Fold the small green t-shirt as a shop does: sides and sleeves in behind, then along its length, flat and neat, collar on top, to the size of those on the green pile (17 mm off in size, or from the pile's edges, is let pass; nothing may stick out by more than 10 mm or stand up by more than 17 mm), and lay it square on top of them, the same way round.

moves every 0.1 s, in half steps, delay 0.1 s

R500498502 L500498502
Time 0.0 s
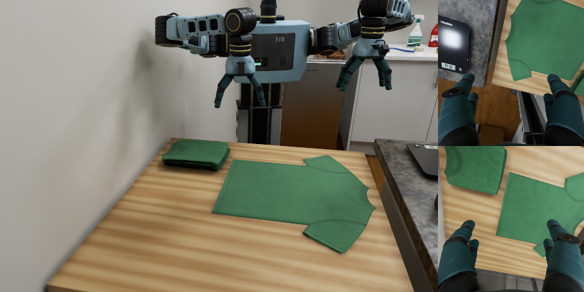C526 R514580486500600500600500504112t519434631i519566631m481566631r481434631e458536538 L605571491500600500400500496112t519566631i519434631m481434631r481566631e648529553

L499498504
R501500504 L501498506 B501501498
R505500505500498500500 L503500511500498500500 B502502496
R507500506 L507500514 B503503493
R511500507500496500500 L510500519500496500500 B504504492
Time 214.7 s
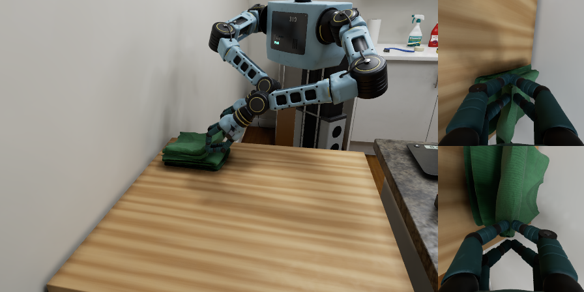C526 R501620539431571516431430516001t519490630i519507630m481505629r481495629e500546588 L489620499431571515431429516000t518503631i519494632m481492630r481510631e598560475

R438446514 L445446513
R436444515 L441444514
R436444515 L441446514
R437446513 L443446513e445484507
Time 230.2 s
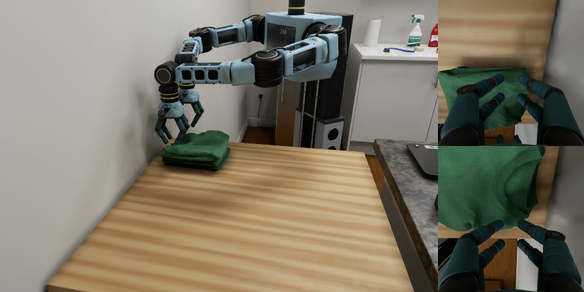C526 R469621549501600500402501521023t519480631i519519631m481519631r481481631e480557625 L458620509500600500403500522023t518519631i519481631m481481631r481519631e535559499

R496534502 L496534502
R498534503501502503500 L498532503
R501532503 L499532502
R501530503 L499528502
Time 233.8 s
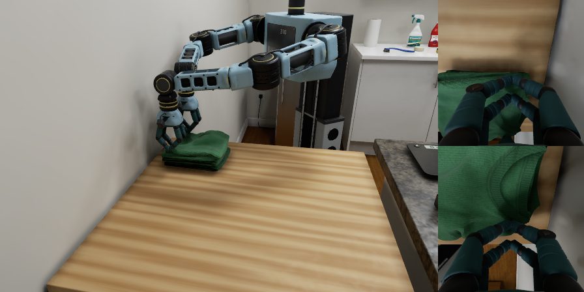C526 R468625549500600500402500522000t519493629i519504628m481504628r481494628e481559624 L458625509500600500403500522000t518507629i519497627m481495628r481506628e534561501

R505470496i500502504 Lt500500503i500497504m500499503r500501503
Rt500501502i500501503m500501503 L507482500t500499502i500498503r500500502
Rt500504500i500498501m500498501r500503501 Lt500496500i500502501m500503501r500497500
Rt500509496i500489495m500488495r500511495 Lt500495498i500506498m500506497r500493497
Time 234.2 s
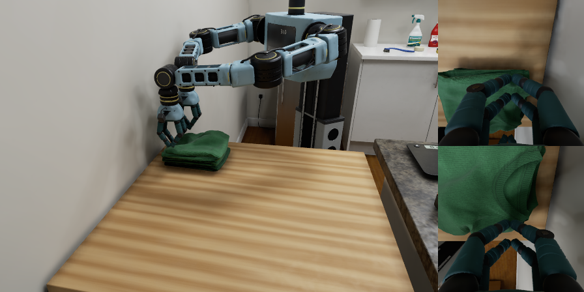C526 R469622548500600500402500522000t519492632i519506631m481507632r481492631e481557624 L459621509500600500403500522000t518508632i519493631m481493631r481508631e535560499

Rt500514493i500480489m500480489r500520489 Lt500488494i500517492m500517491r500482491
Rt500511494i500484491m500484491r500516491 Lt500487493i500519490m500519489r500480489
R499500504t500506497i500491495m500491495r500509495 L501498503t500492496i500511494m500512494r500487494
R495500507501500503500t500496499i500503499m500503499r500498499 L498500503501500503500t500503500i500498499m500498499r500501499
R494500508t500492500i500509500m500509500r500492500 L494500505t500508500i500491500m500491500r500508500
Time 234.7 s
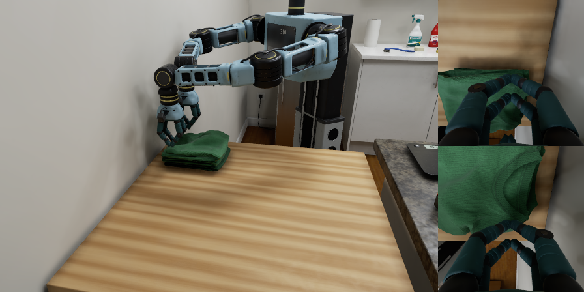C526 R468622548500600500402500522000t519493631i519506631m481506631r481494631e481557624 L458621509500600500402500522000t518506631i519494630m481494631r481506631e535559499

R493500507t500490500i500510500m500510500r500490500 L492502504t500510501i500489501m500489501r500510501
R493502507501500503500i500509501m500509501r500491501 L492502504501500503500m500491501r500509501
R493502507t500493500i500508500m500508500r500492500 L495502504t500507500i500492500m500492500r500508500
R495504507501500503500i500505500m500505500 L496502502499500504500t500504500r500505500
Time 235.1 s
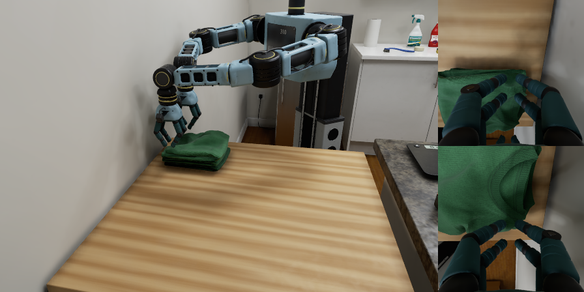C526 R467622549498600500402498522016t519483631i519516631m481516631r481484631e480557624 L457622509498600501403498522016t518516631i519484631m481484631r481516631e534560500

R497504505501500503500t500495500i500506500m500505500r500495500 L498502503t500505500i500495500m500495500r500506500
R498504503i500504500 L498504503501500503500t500503500m500497500r500503500
R498504503501500503500t500496500i500505500m500504500r500496500 L499504502501500503500t500504500i500496500m500496500r500505500
R498504503501500503500i500503500 L499506502t500503500r500503500
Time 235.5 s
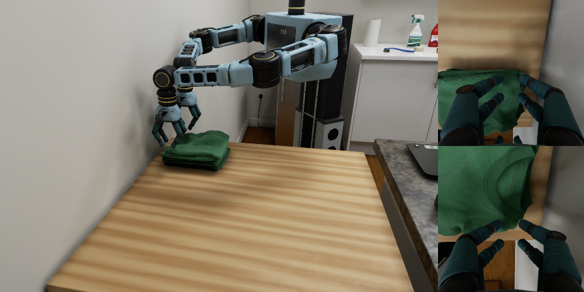C526 R466623550497600501403497522027t519478631i519521631m481521631r481479631e480557624 L456622510497600501403497522025t518521631i519479631m481479631r481521631e534560501

R498506503t500496500i500504500m500505500r500495500 L501506503501500503500t500505500i500495500m500495500r500505500
R498508503501500503500i500503500 L501508503501500503500
R498510503501500503500t500495500i500505500m500506500r500495500 L502510501501500503500t500505500i500494500m500495500r500505500
R501512503m500504500 L502512501501500503500i500496500m500496500
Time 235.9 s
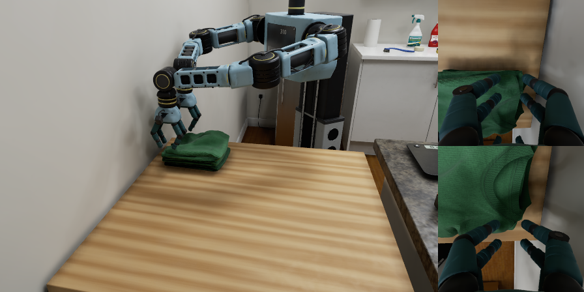C526 R465624550496600501403496522035t519474631i519525631m481525631r481475631e480557624 L455624510495600501403495522035t518526631i519475631m481475631r481525631e534561501

R501514503501500503500 L503514502501500503500
R502518501501500503500 L503516502499500504500
R502520501499500504500 L503518502
R502524501 L503522502501500503500
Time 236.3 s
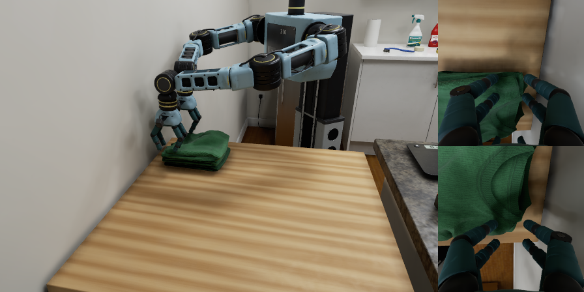C526 R465627550495600501403495522040t519472631i519528631m481528631r481472631e481558624 L455626510494600501403494522040t518528631i519472631m481472631r481528631e534562500

R503524502 L503522502501500503500
hold
hold
R502502501
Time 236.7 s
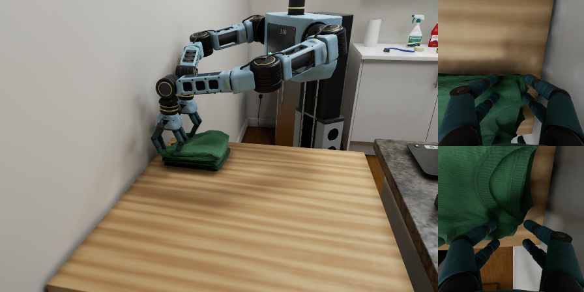C526 R465630550493600501403493522040t519472631i519528631m481528631r481472631e481560624 L455629510493600501403492522040t518528631i519472631m481472631r481528631e535563500

hold
hold
Rt499500501
hold
L502500501
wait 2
R501502503 L503500502
hold
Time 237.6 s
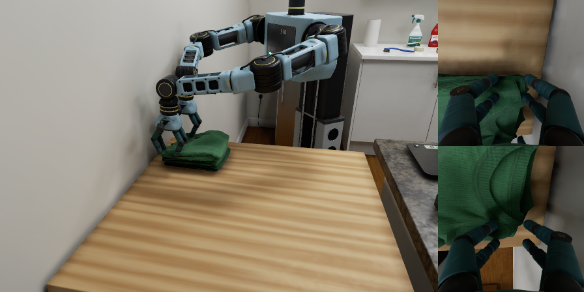C526 R465630550494600501403493522040t518472632i519528631m481528631r481472631e481560624 L455630510492600501403492522040t518528631i519472631m481472631r481528631e535564500

Rt500500499
R503498502 L502500501
R503500502
hold
Rt501500500
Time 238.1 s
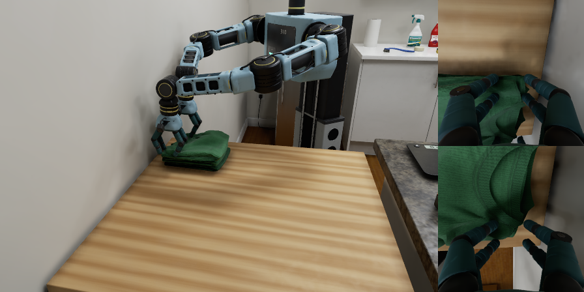C526 R465631550494600501403493522040t519472631i519528631m481528631r481472631e481560624 L455630510493600501403492522040t518528631i519472631m481472631r481528631e535564500

hold
R502500501 L504500501
hold
Rt500500501
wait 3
Rt499499500
Rt499501500i500498500m500498500r500502500 Lt500498500i500502500m500502501r500498500
Rt500504499i500495499m500495499r500505499 Lt500496499i500505499m500505499r500495499
R504502501t500508498i500489498m500488497r500511498 L504500501t500498500i500501500m500501500r500498500
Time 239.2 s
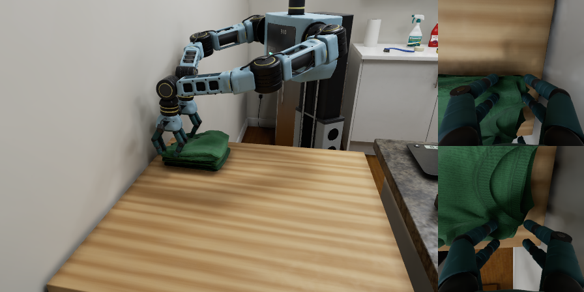C526 R465631550494600501403494522039t518473631i519527631m481527631r481473631e481560624 L455630510493600501403492522038t518527631i519473631m481473631r481527631e535564500

R506502502t500514496i500480494m500480494r500519494 L507500500t500495499i500507499m500507499r500493499
R507502500t500519494i500474490m500474490r500526490 L509500501t500489497i500517495m500517495r500483495
R507500500t500516495i500478491m500478491 L509500501t500482494i500527490m500528490r500473489
R507500500t500508498i500490497m500490497r500510497 L509498501t500482493i500526489m500527488r500473488
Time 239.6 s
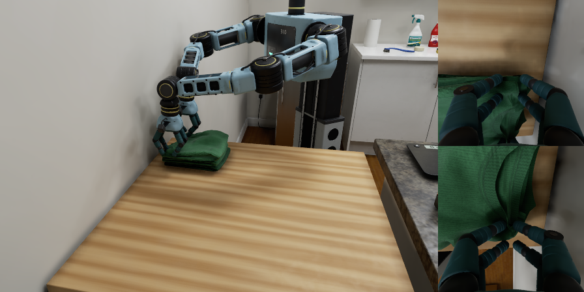C526 R466631550493600501403493522000t518490627i519506625m481506625r481494625e481560624 L456630510492600501403492522012t519516628i519487627m481487628r481512628e536564499

R509498501t500502501i500499501m500498501r500502501 L508498498t500504503i500493504m500493504r500508504
R509498501t500499502i500503503m500503503r500498503 L508498498i500484507m500486506r500514506
Rt500499502i500504503m500504503r500496503 L507498500m500484506r500516506
Ri500504503m500504503r500496503 Lm500492503r500508503
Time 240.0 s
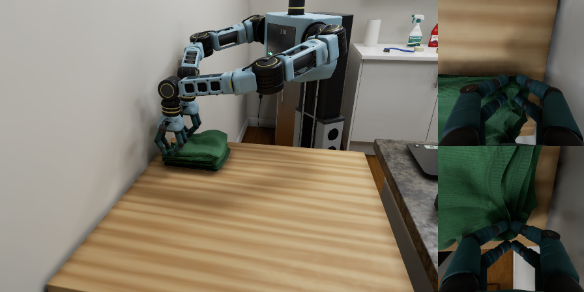C526 R467631550493600501403493522003t518489629i519508627m481508627r481492627e481560624 L457630509492600501403492522019t518518631i519484630m481482631r481519631e536564498

Rt500499501i500504502m500504502r500496502 Lm500496501r500502500
Rt500498501i500504502r500497502
Rm500503501r500497501 Lm500498500
Rt500498501 Lr500499500
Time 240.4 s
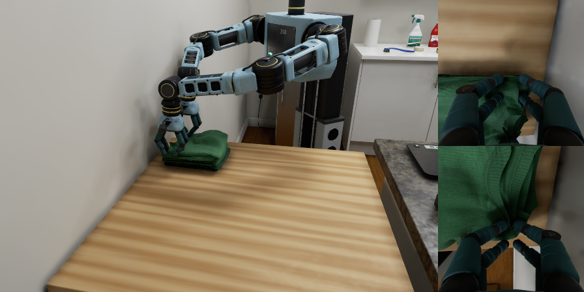C526 R467631550493600501403493522009t518488630i519512630m481512630r481488630e481560624 L457630509492600501403492522023t518520631i519480631m481479631r481521631e537564498

Ri500502501m500502501r500498501
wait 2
Lm500499500
Rr500499500
Ri500499500r500501500 Lt500499500m500500499r500499500
Rt500504499i500493497m500493497r500507497 L504498501t500495499i500506499m500507498r500493498
R504498501t500509497i500485494m500485494r500516494 L506498502t500490497i500513496m500514496r500485495
R506498502t500515493i500477488m500477488r500523488 L507500500t500485494i500522491m500523491r500477490
R507498500t500515493i500478488m500479488r500522488 L509500501t500483492i500526487m500526487r500474487
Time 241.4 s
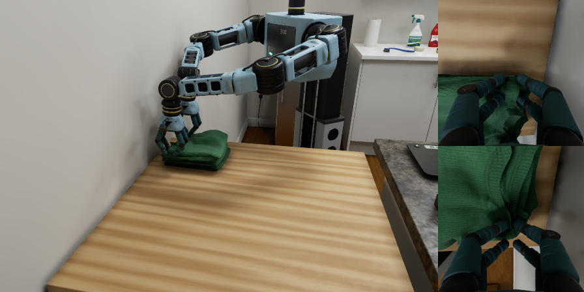C526 R467631550493600501403493522000t518491629i519508628m481506628r481494628e481560624 L457630509492600501403492522009t518513630i519487629m481487629r481512629e537564497

Ri500479488m500481489 L508500498t500503502i500496503m500496503r500504503
R504500501 L510498500t500500501i500500501m500504499r500496499
R504500501t500514493 Lt500506503i500493504m500496502r500504502
L509498501t500497499i500505499m500507498r500494498
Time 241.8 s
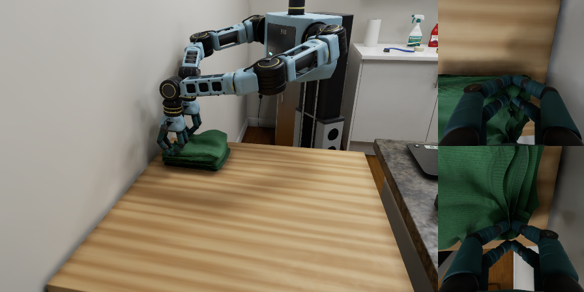C526 R468631550493600501403493522000t518492629i519507628m481505627r481495628e481560624 L458630509492600501403492522000t518509629i519493628m481491629r481508629e538564496

L507498500t500503502i500496503m500498502r500503502
Rm500481489 L507498500t500495498i500507497m500508497r500492497
Lt500489495i500516492m500518491r500482491
Lt500484492i500522487m500523487r500476487
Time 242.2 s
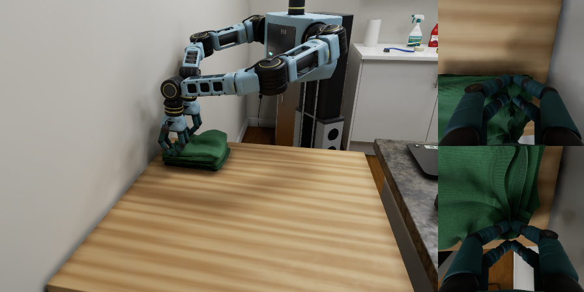C526 R468631550493600501403493522000t518493628i519507628m481505627r481495628e481560624 L459630509492600501403492522000t518509629i519494628m481491629r481508629e538564495

Lm500523487r500477487
Ri500479488 Lt500487494
Lt500503503i500496504m500496502r500505502
Lt500501503i500498504
Lt500500502
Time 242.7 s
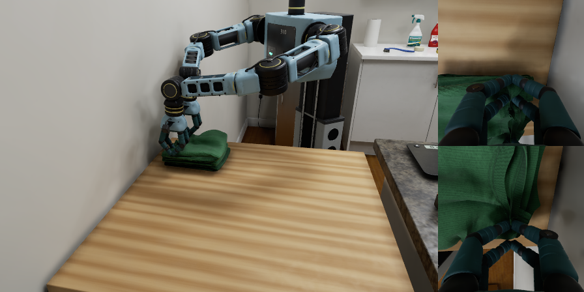C526 R468631550493600501403493522000t518493628i519507628m481505627r481495628e481560624 L459630509492600501403492522000t518509630i519494630m481490630r481510630e538564495

Lt500496501i500503501m500497501
Lt500495500i500505500
Lt500494500i500506500
Lt500493499
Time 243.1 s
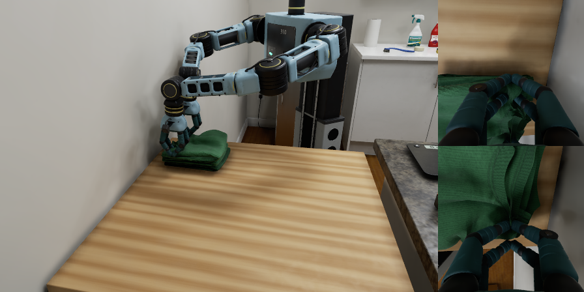C526 R468631550493600501403493522000t518493628i519507628m481505627r481495628e481560624 L459630509492600501403492522000t518507632i519494633m481488631r481512631e538564495

Lt500492496i500512494m500509497r500491497
Lt500484491i500523486m500520491r500480491
Lt500478487i500532478m500528484r500471484
Lr500474485
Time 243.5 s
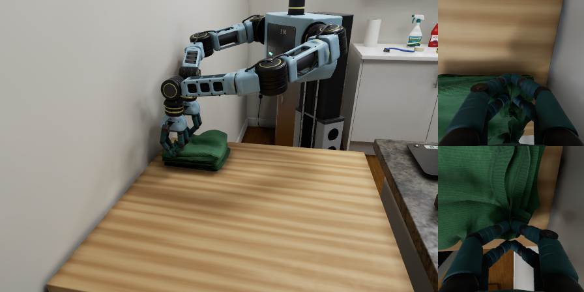C526 R468631550493600501403493522000t518493628i519507628m481505627r481495628e481560624 L459630509492600501403492522000t518505631i519495632m481492630r481509630e538564495

Lt500479488
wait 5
R502496501 L503496502
R503488502 L504486501
R504476501 L504474501
R507464500 L507464500m500525485
R510456500499500497500 L509458501
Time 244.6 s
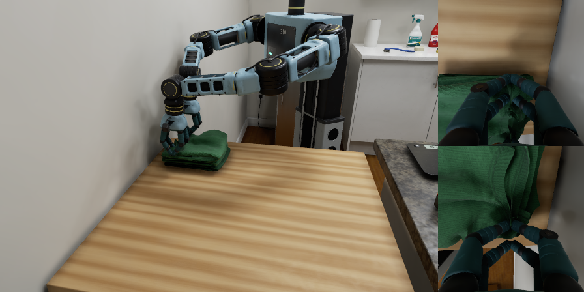C526 R468629550493600501403493522000t518493628i519507628m481505627r481495628e481559624 L459628509492600501403492522000t518505631i519495632m481492630r481509630e539563494

R513452499 L513454499
R514450497 L514450497
R514446497 L517446497499500497500
R518444495499500497500 L519444496
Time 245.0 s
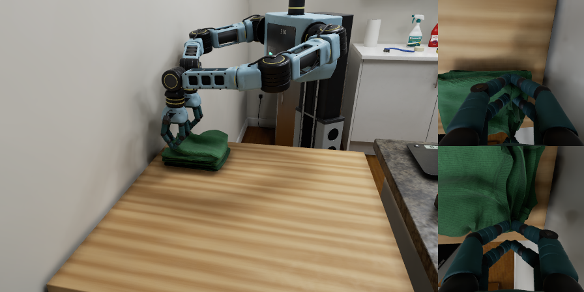C526 R470621549494600501403494522000t518493628i519507628m481505627r481495628e480556624 L461621508492600501403492522000t518505631i519495632m481492630r481508630e540560491

R522444496 L523444494
R525442495499500497500 L526442494
R529440493499500497500 L530442491
R533440491499500497500 L534440492
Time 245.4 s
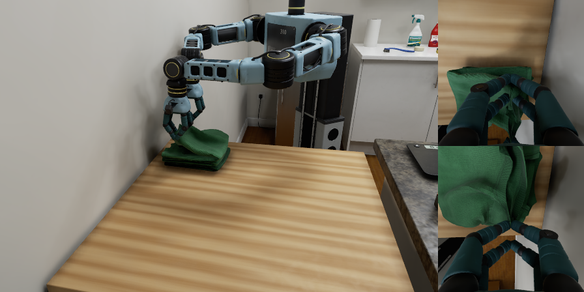C526 R472614548496600500403496522000t518493628i519507628m481505627r481495628e480553624 L464613507493600501403493522000t518505631i519495632m481492630r481508630e542557489

R540440488 L541440489
R545442487499500497500 L545442487499500497500
R551444486501500496500 L552444485
R556448485 L557448483
